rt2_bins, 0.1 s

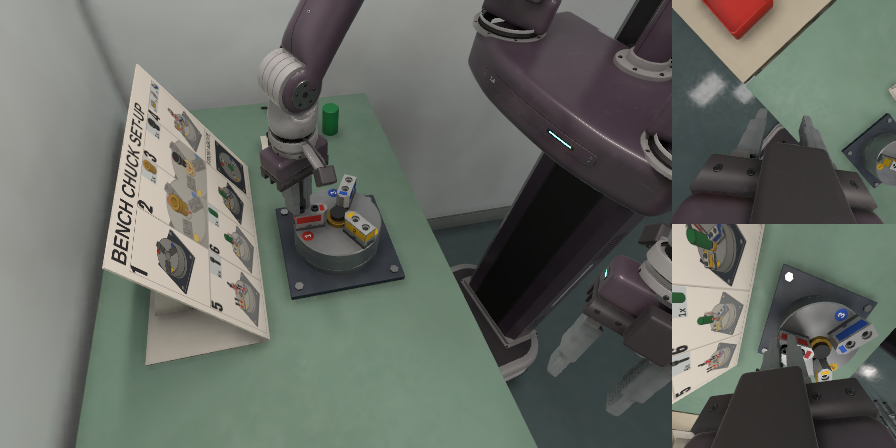R 509 -67 127, 0 0 -100, -93 -36 0, 12. L 336 348 229, 31 17 -94, 49 -87 1, 48. Base. Camera 633 372 624, -26 -58 -77, -93 37 4

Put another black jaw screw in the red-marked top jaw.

0 129 129 128 129 126 160 182 128 128 128 128 128 128 125 128 128 128
